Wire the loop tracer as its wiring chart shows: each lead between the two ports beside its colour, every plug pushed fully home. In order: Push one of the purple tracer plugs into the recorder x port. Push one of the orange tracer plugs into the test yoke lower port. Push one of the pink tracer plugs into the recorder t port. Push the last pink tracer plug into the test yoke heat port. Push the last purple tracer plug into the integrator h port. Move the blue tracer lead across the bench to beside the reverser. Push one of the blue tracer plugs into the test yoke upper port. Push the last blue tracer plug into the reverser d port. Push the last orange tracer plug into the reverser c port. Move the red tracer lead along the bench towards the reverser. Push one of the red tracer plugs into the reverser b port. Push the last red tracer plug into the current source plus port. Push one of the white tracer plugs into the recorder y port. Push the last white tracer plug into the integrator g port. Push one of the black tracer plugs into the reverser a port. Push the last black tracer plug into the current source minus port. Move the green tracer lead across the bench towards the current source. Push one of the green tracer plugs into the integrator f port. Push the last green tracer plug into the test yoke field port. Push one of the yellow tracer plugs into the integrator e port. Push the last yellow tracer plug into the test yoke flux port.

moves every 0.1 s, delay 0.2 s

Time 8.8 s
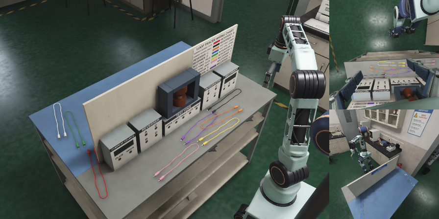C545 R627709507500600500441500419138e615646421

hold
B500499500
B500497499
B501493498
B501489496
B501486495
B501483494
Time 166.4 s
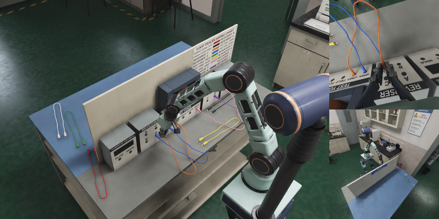C545 R499787491481596521426500433011e567658445

hold
hold
R499500503
R498499507
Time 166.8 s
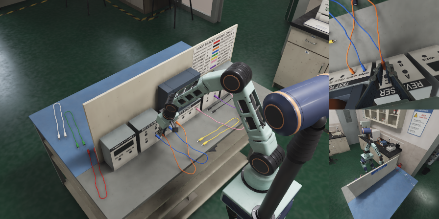C545 R498787493481596521425500434011e566659446

R496499509
R494499509
R493500508
R493500508
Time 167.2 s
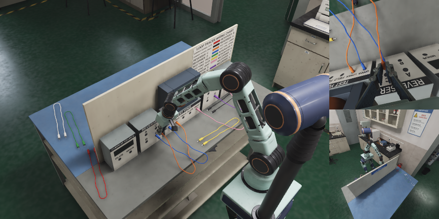C545 R497787495481596521425500433011e565660448

R493500508
R492500509
R490501511
R491501509
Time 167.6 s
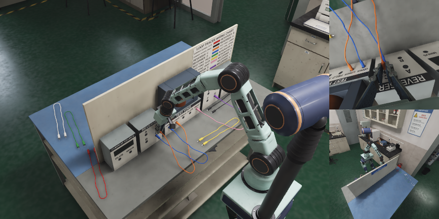C545 R495787498482596520425500433011e564661450

R490501510
R491501509
R491501510
R491501509
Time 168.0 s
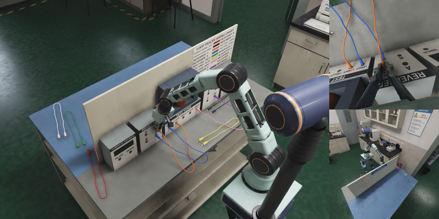C545 R493787500482596520425500433011e563663452

R494501506
R498501502
R499501500
R500501499
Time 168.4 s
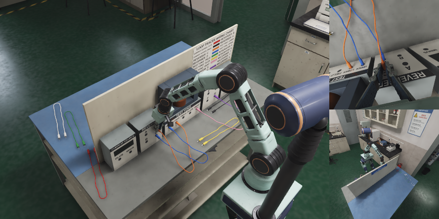C545 R493787500482596520425500433011e563663452

R501501499
hold
hold
R500501499500500500515
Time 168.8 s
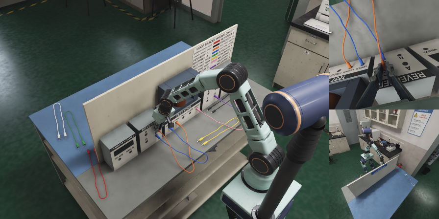C545 R493787500481596521425500433011e563662451

R500501499500500500513
hold
hold
R501493499
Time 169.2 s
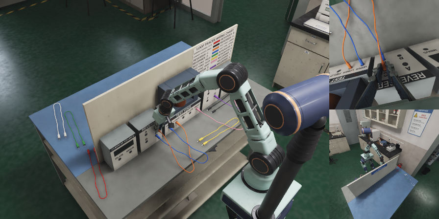C545 R493787500481596521425500433019e563662450

R503483496
R506480487499502499500
R508487473497505497500
R507499461494509495500
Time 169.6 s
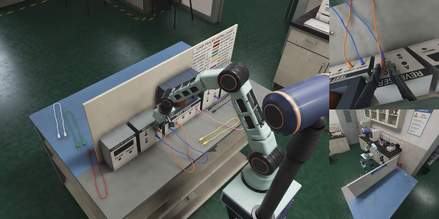C545 R494784499481596521425500433024e565660449

R505508455492511494500e494499490
R504513456492511494500e491502494
R504513462493510495500
R503511468493508496500
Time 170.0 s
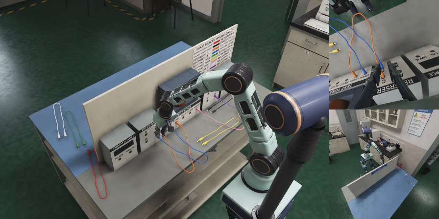C545 R497782484488598516418499443024e565657443

R502509475494506497500
R501506484496504498500
R501502492
R500500498
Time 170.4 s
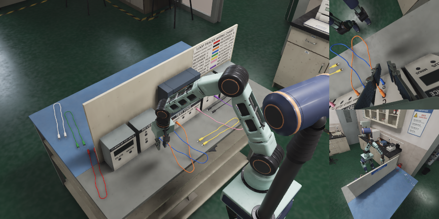C545 R498787470496600507412500453024e562658441

hold
hold
hold
B501503500
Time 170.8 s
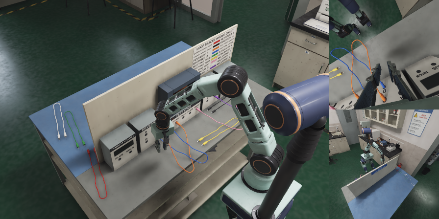C545 R498787468497600506411500455024e561659441

B502507500
B502511500
B503514500
B504518500
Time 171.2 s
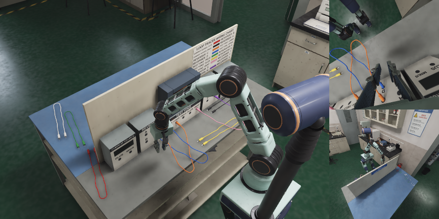C545 R497787467497600506411500455024e560659440

B505521500
B505524500
B505526499
B506528499
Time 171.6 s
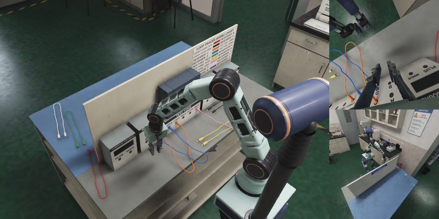C545 R489787463497600506411500455024e554659436

B507531500
B508533500
B508536500
B508537500
